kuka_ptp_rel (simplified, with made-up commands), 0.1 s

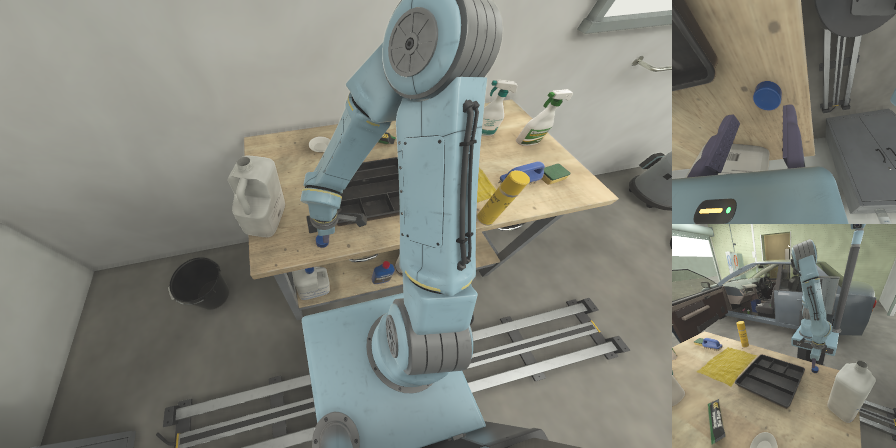R joints 9 30 35 140 -57 26 -25, 369 113 67, 0 0 -100, -100 1 0, 54. Torso joints 486. Base. Camera 9 168 679, 54 -13 -83, -23 -97 0

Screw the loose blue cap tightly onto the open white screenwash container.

PTP_REL {A1 -2.15, A2 1.02, A3 -2.88, A4 0.23, A5 -2.45, A6 -2.15, A7 3.19}
